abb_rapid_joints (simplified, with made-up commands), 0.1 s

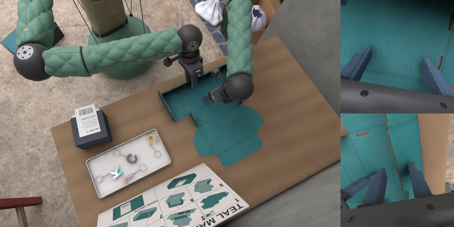R joints 92 30 -88 98 75 -88 -14, 847 -41 57, 29 -4 -96, -95 14 -29, 36. L joints 90 12 -91 54 102 -107 35, 936 21 17, -36 5 -93, 15 99 0, 80. Torso joints 457. Base. Camera 1122 -373 849, -25 21 -94, 59 81 2
T_ROB_R: MoveAbsJ [91.6,29.9,-88.2,97.9,74.9,-88.1,-13.7], v10, fine, tool0;
T_ROB_R: g_MoveTo 36.0;
T_ROB_L: MoveAbsJ [89.9,11.9,-90.8,53.9,102.3,-106.7,35.1], v10, fine, tool0;
T_ROB_L: g_MoveTo 79.6;
Set_torso [457.0];
Set_base [0.0,0.0,0.0];

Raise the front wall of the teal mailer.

T_ROB_R: MoveAbsJ [90.7,29.8,-89.3,97.1,70.9,-86.0,-13.8], v150, fine, tool0;
T_ROB_R: g_MoveTo 35.6;
T_ROB_L: MoveAbsJ [89.3,12.0,-91.1,54.2,102.3,-106.4,35.1], v80, fine, tool0;
T_ROB_L: g_MoveTo 79.7;
Set_torso [455.7];
Set_base [0.1,0.0,0.0];
